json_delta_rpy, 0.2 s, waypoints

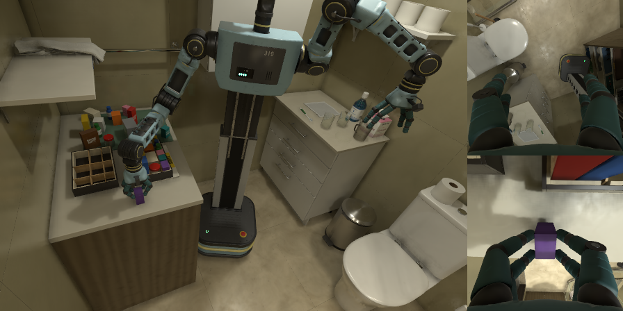R 393 -421 56, 0 0 -100, -47 88 0, 29, tips 19 -22 130, 19 23 131, -19 22 131, -19 -23 131. L 326 465 459, 0 0 -100, 0 -100 0, 112, tips 19 66 131, 19 -66 131, -19 -66 131, -19 66 131. Base. Camera 1070 -127 863, -77 8 -64, -1 99 13

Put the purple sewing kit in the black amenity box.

{"right": {"position": {"x": -19.8, "y": -30.1, "z": 40.0}, "rotation": {"roll": -0.1, "pitch": -0.2, "yaw": 0.1}, "grip": 0.13, "thumb": {"thumb_x": 0.0, "thumb_y": 4.2, "thumb_z": -1.1}, "index": {"index_x": 0.0, "index_y": -6.7, "index_z": -1.7}, "middle": {"middle_x": 0.0, "middle_y": -8.1, "middle_z": -2.3}, "ring": {"ring_x": 0.0, "ring_y": 7.9, "ring_z": -2.2}}, "left": {"position": {"x": -0.2, "y": -0.2, "z": 0.3}, "rotation": {"roll": 0.0, "pitch": -0.1, "yaw": 0.0}}}
